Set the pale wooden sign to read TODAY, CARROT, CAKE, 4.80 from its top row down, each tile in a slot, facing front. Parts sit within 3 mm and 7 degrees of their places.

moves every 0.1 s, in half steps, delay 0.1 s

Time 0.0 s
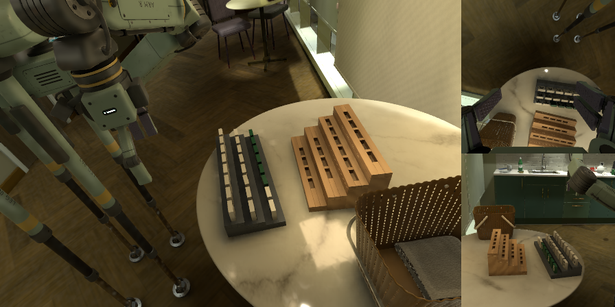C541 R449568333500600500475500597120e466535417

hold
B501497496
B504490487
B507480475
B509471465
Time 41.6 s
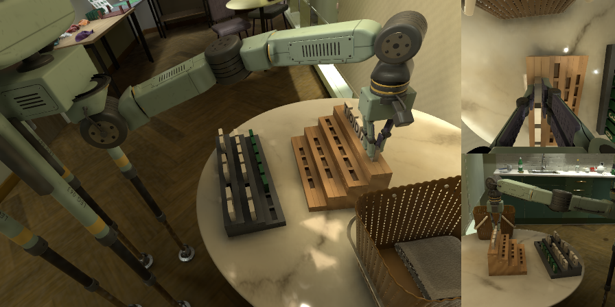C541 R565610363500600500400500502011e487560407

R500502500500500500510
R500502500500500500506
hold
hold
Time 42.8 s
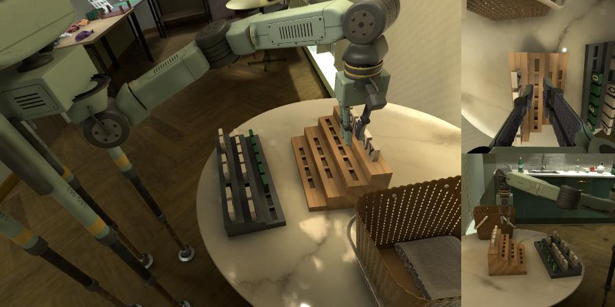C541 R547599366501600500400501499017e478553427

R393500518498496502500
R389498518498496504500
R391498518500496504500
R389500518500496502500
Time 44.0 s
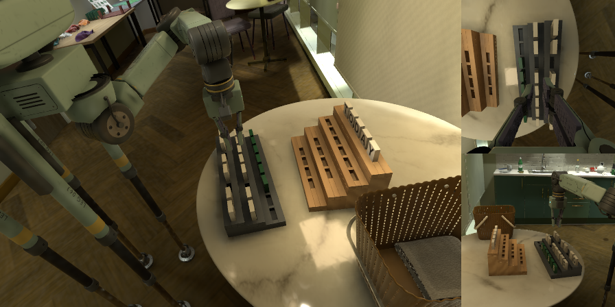C541 R478602378501600500400501490017e444550463

R466578506500498504500
R486562503
R496536500
R498516498
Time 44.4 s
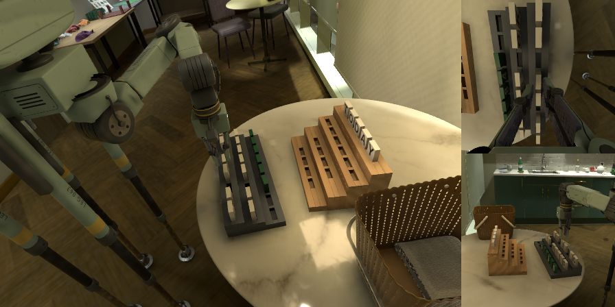C541 R471616379500600500401500489017e444556465

hold
hold
hold
R500522502500500500507
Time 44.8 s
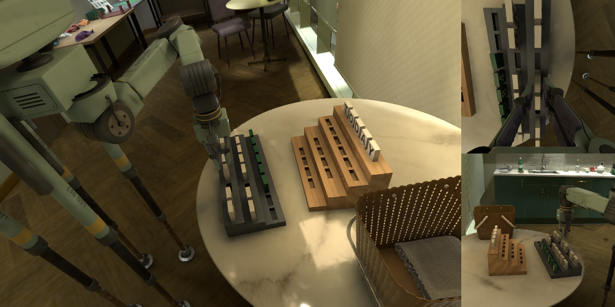C541 R471618379500600500401500489017e444556465

R500544502
R502546502
R500536500
R500518500
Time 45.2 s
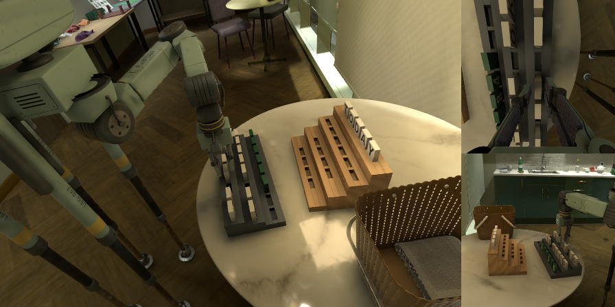C541 R471626379500600500401500489024e445560465

R500506500
hold
hold
R500500500500500500476
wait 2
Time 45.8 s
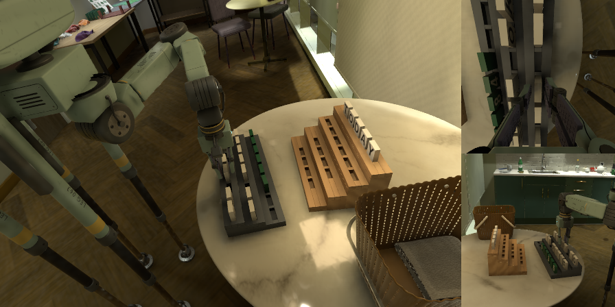C541 R471627379500600500401500489023e445560465

hold
hold
hold
hold
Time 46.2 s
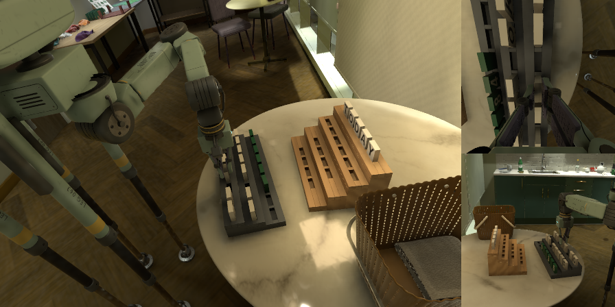C541 R471627379500600500401500489012e445560465

hold
hold
hold
R500478500
R502454500
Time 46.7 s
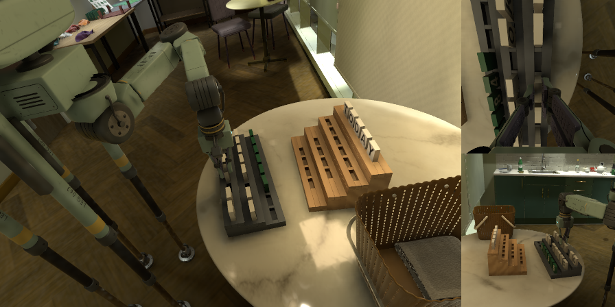C541 R471625379500600500401500489011e445559465

R508426502
R518412509
R549424523500502500500
R580446535500504500500
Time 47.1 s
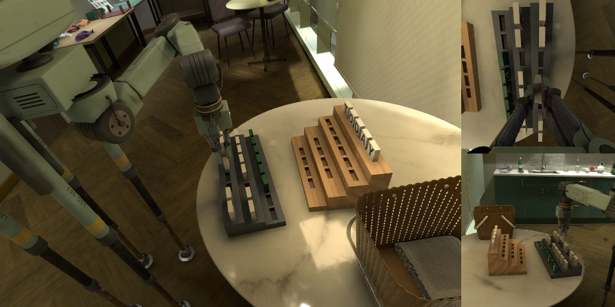C541 R476609381500600500401500490011e442553465

R600468542500504500500
R602482544500504500500
R602486546500504500500
R604488546502506498500
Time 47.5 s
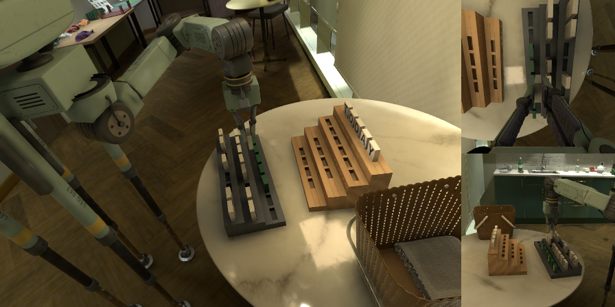C541 R497603391499600499400499493011e445555464

R608488546
R606488544502504498500
R604488544500506498500
R604486546
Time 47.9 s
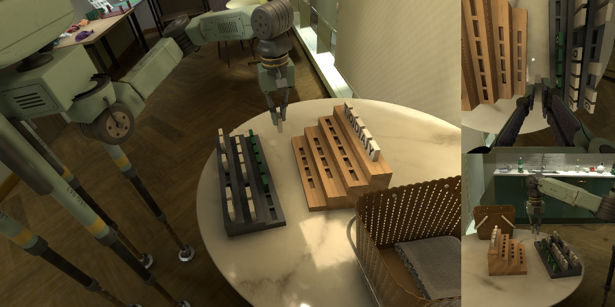C541 R520600400499600499400499497011e453555459

R604488546502504498500
R606488546502504496500
R606496546502504496500
R602512544502504498500
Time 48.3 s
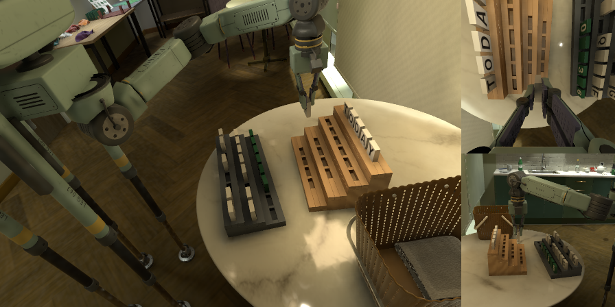C541 R542598410499600499400499499011e463556449

R576546532502504498500
R553574523
R529572514
R512548505
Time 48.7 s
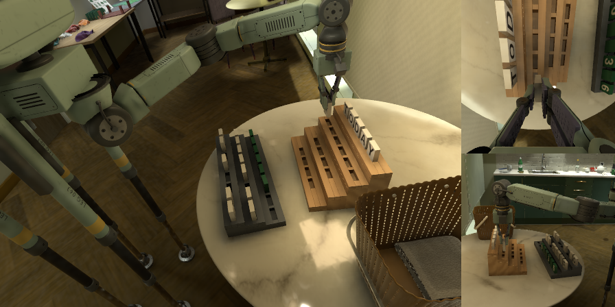C541 R554610415499600500400499501011e470562444

R502524500500502498500
hold
hold
hold
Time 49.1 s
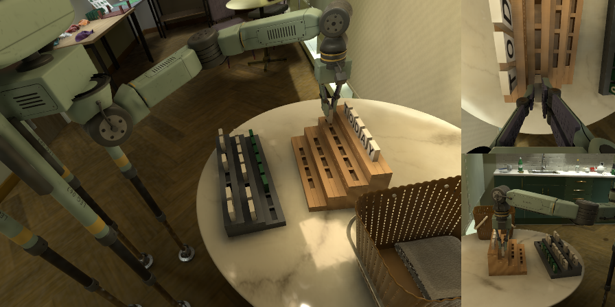C541 R554613415500600500400500502011e470563445

R500510502
R502520502
R502524502
R500522500
R500514500
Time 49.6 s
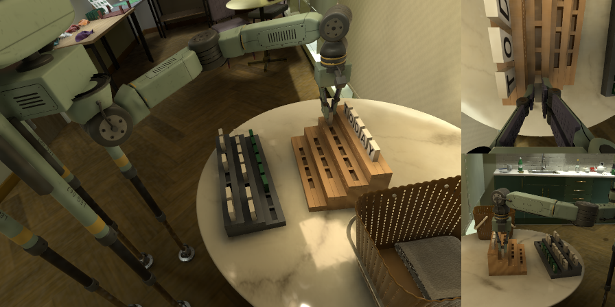C541 R555617415500600500400500502011e470565445

hold
R500500500
hold
R500500500500500500510
R500500500500500500506
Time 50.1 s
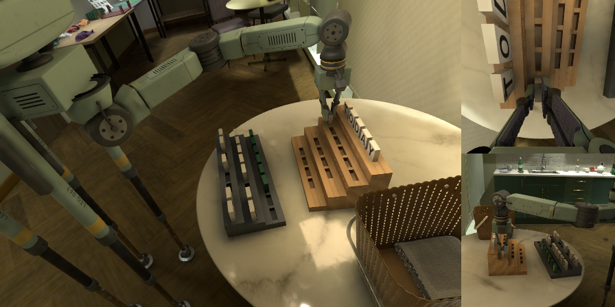C541 R555618415500600500400500502011e470566445

hold
hold
R500496500
R500478500
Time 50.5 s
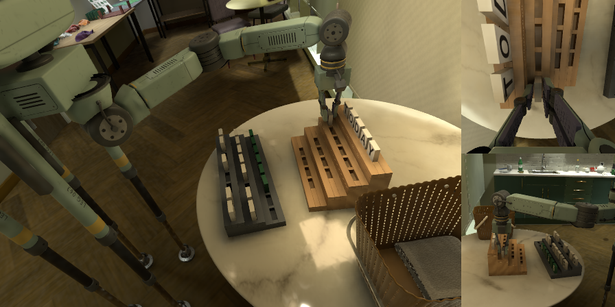C541 R555618415500600500400500502017e470566445

R494460498
R469450478500498500500
R442452457500496500500
R421464442500496500500
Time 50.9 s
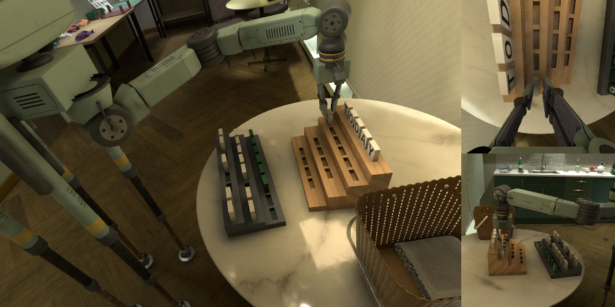C541 R550610412500600500400500501017e466560448

R411482437500496502500
R406490431500496502500e470494528
R406492431500496502500
R408492431498496502500
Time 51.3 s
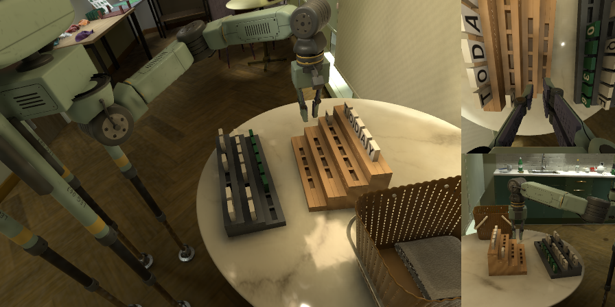C541 R532605399501600500400501498017e460558454

R406492431498496502500
R408494433500496502500
R408494431500496502500
R408492431498496502500
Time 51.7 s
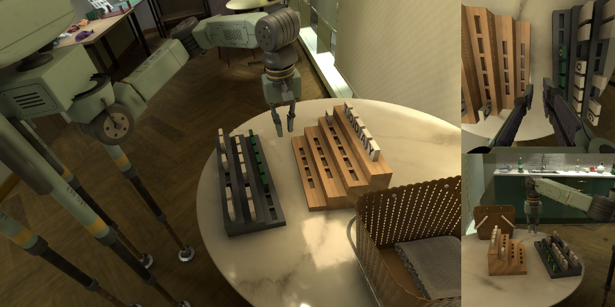C541 R512604384501600501400501495017e457555455

R406492431498496502500
R408492431498496502500
R406494429500496502500
R408502431500496502500
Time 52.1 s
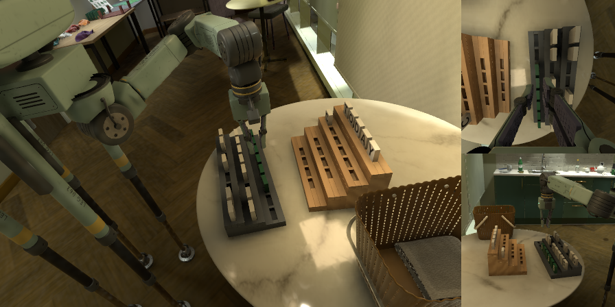C541 R492602370501600500400501492017e458550452

R413516435498496502500
R433548450498496502500
R454574465
R475570481
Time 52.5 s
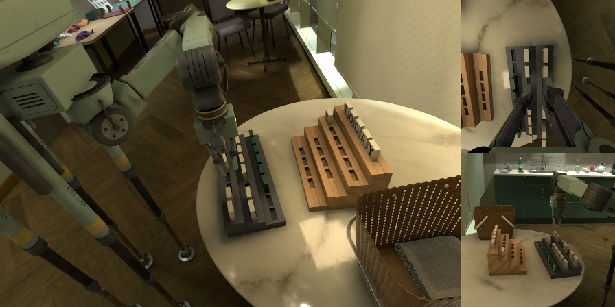C541 R476609358501600501401501489017e463549446

R490546493
R498522498
hold
hold
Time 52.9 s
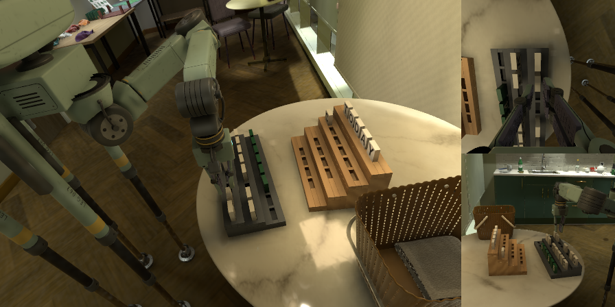C541 R474618356500600500401500489017e465551446

hold
R500522502500500500507
R500544502
R500548500
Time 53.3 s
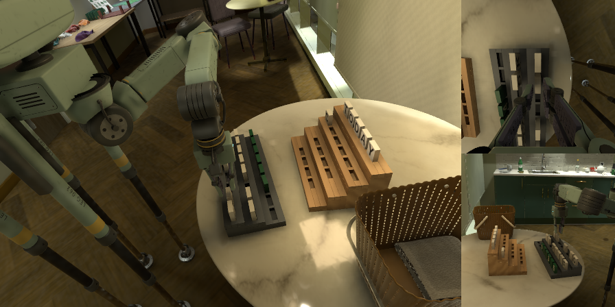C541 R474622356500600500401500489023e465553446

R500536500
R500518500
hold
hold
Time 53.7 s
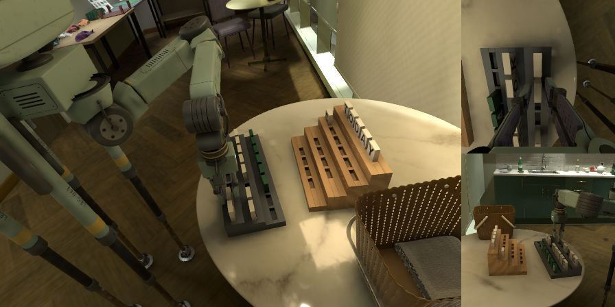C541 R474627356500600500401500489024e466555446

R500500500500500500476
hold
hold
hold
hold
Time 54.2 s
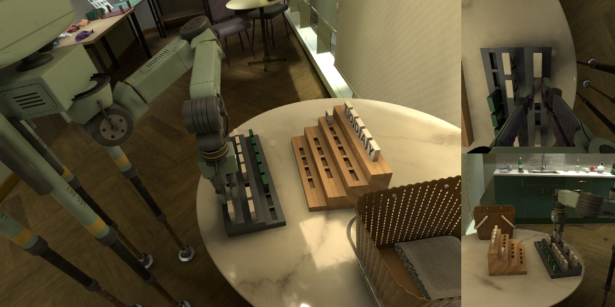C541 R474627356500600500401500489012e466555446

hold
hold
hold
R500480500
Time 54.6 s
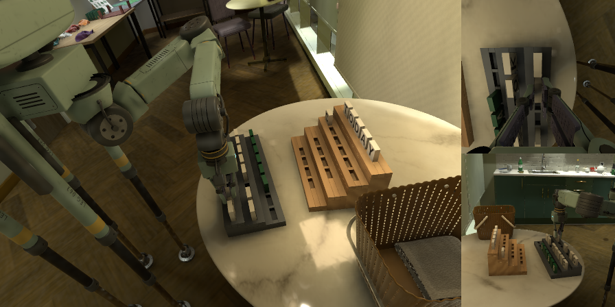C541 R474627356500600500401500489011e466555446

R504458502
R525440515
R550436529500502500500
R572448542
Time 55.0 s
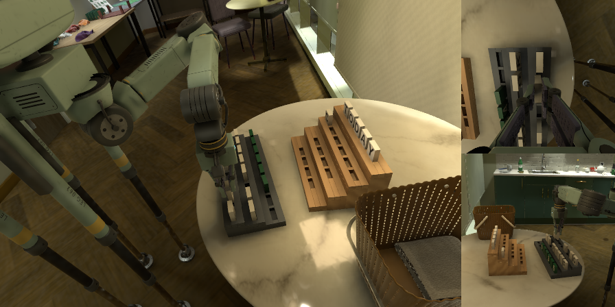C541 R477617358500600500401500490011e463551448

R585464551500504500500
R591474553500504500500
R595478555500504500500
R593480555502504498500
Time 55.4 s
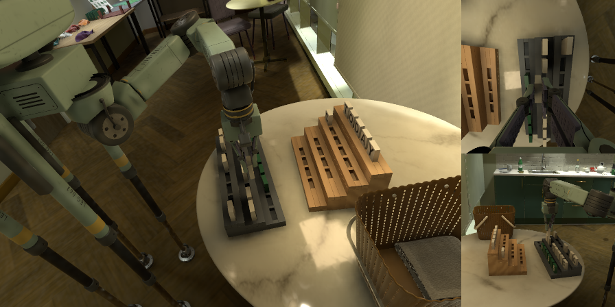C541 R495610369499600499400499492011e459553452

R593480555502504498500
R593478553502504498500
R593480553502504498500
R593480553500504498500
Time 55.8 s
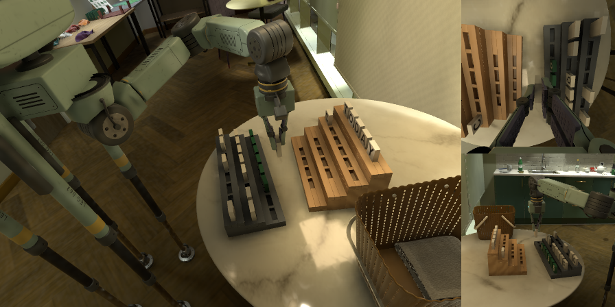C541 R516605381499600500400499495011e461554451

R593478555500506498500
R595478553
R593482553502504498500
R595490553502504498500
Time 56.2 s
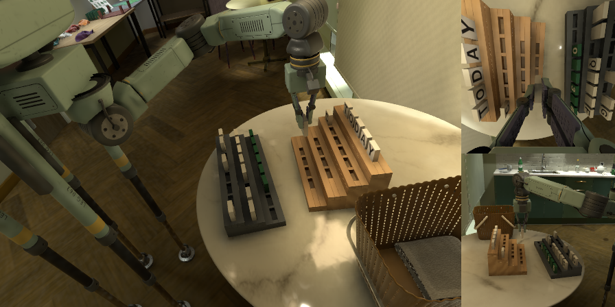C541 R536600393499600499400499499011e466554446

R589504551502504498500
R570540540
R547570525502502498500
R527568514
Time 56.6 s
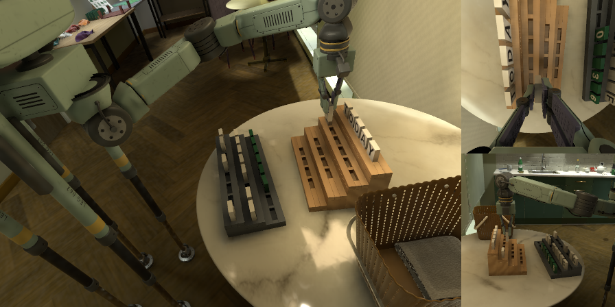C541 R552605403499600500400499501011e472559440

R512546505500502498500
R502520498
R498508498500500498500
hold
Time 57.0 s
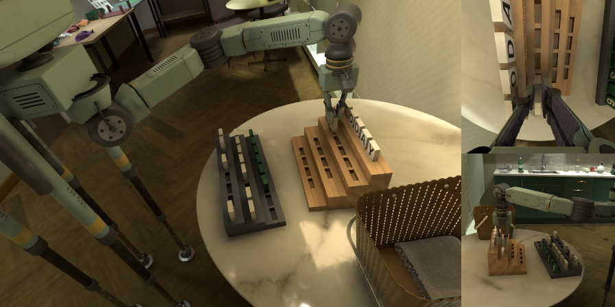C541 R554613404500600500400500502011e472562441

R500500500
R500500500
R500508500
R500518500
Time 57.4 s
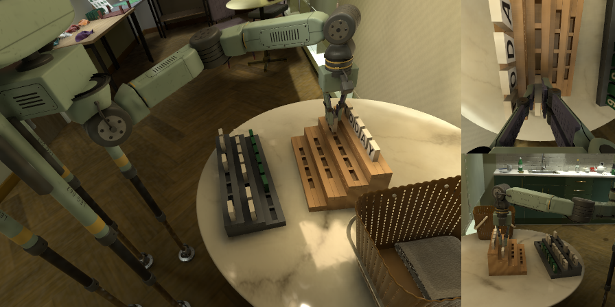C541 R554613404500600500400500502011e472562441

R500524500
R500524500
R500516500
hold
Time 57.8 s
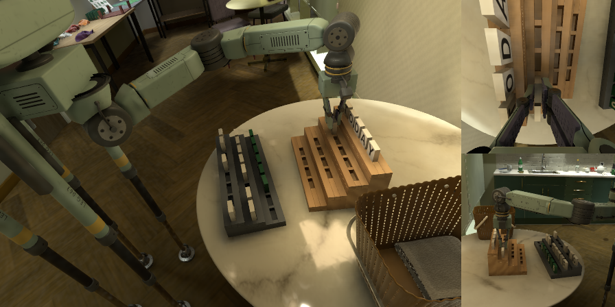C541 R554618404500600500400500502011e472564441

hold
R500500500500500500510
R500500500500500500506
hold
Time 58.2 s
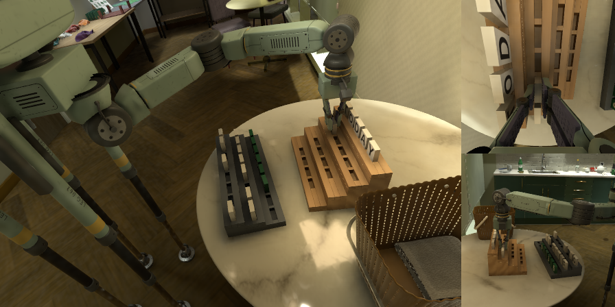C541 R554618404500600500400500502016e472564441

hold
R500496500
R500480500
R496462500
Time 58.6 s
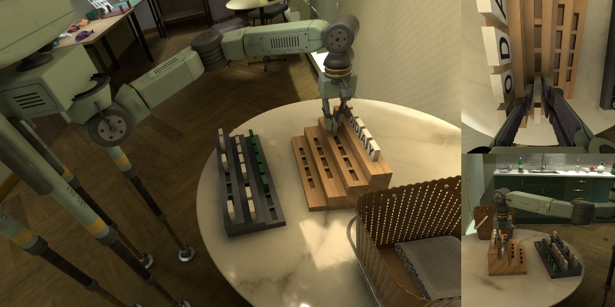C541 R554616404500600500400500502017e472563441

R466450494500498500500
R433452488500496500500
R407466485500494500500
R397480484
